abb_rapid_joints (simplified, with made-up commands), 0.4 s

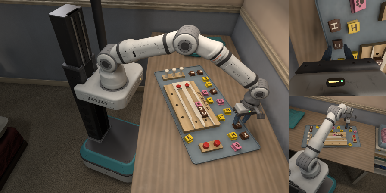R joints -1 60 62 0 58 61, 758 17 52, 0 0 -100, -86 -51 0, 39. Torso joints 479. Base. Camera 512 -708 826, -25 66 -71, 93 36 1
MoveAbsJ [-1.4,59.7,62.1,-0.1,58.2,61.0], v10, fine, tool0;
g_MoveTo 38.8;
Set_torso [479.3];
Set_base [0.0,0.0,0.0];

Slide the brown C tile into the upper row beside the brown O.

MoveAbsJ [-1.3,61.7,61.8,-0.1,56.6,61.0], v60, fine, tool0;
Set_base [0.1,0.0,0.0];
